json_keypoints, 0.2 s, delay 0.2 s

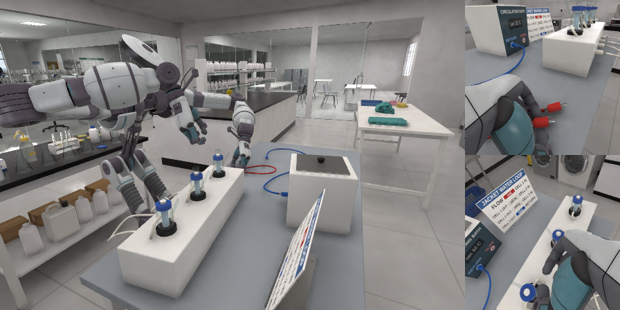R 677 -236 1123, 27 56 -78, 40 -80 -44, 10, tips 24 37 133, 26 79 136, 9 54 93. L 606 99 851, -28 -42 -87, -83 55 0, 14, tips 24 -34 133, 26 -83 135, 9 -54 93. Base. Camera 1211 -928 1360, -49 81 -33, 86 51 -2
{"right": {"points": [645.2, -303.8, 1216.8, 671.4, -224.5, 1129.3, 683.3, -248.4, 1116.3], "thumb": [24.0, 36.9, 133.0], "index": [26.1, 79.5, 135.6], "middle": [8.6, 54.5, 93.3]}, "left": {"points": [638.7, 149.4, 955.1, 591.4, 108.6, 851.3, 619.9, 89.6, 851.4], "thumb": [24.4, -33.9, 132.8], "index": [25.6, -82.5, 135.5], "middle": [8.6, -54.5, 93.1]}, "base": [0.0, 0.0, 0.000]}

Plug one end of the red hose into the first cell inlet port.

{"right": {"points": [645.3, -303.7, 1216.9, 671.5, -224.4, 1129.4, 683.4, -248.3, 1116.3], "thumb": [24.0, 37.3, 133.3], "index": [26.1, 79.3, 135.6], "middle": [8.6, 54.5, 93.6]}, "left": {"points": [644.1, 144.1, 954.2, 595.9, 105.5, 850.3, 617.8, 88.3, 850.3], "thumb": [24.4, -38.0, 133.5], "index": [26.6, -78.1, 135.5], "middle": [8.6, -54.5, 93.2]}}
